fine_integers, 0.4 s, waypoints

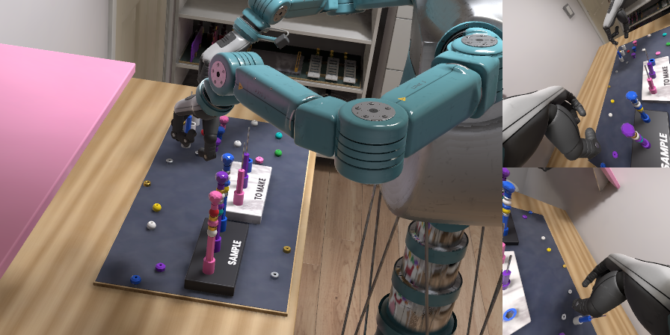R 506 -137 189, 1 0 -100, 88 48 1, 16, tips 15 25 125, 15 69 125, 6 43 74. L 492 226 236, 0 0 -100, -77 64 0, 16, tips 17 -25 106, 17 -69 107, 6 -44 74. Base. Camera 305 1497 939, 6 -87 -49, -99 -12 10
50568,-13746,18873,15994,26932,85,1563,1532,2527,12455,1547,6854,12520,605,4327,7391,49231,22593,23632,13241,-28455,11,1580,1679,-2528,10632,1721,-6863,10737,597,-4352,7423,0,0,0

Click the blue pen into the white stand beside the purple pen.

57031,-21535,16832,15549,26800,232,1602,1550,2536,12457,1536,6818,12517,573,4348,7351,49242,22591,23618,13241,-28453,1,1678,1696,-2490,10697,1705,-6796,10791,597,-4366,7390,-5,12,-1
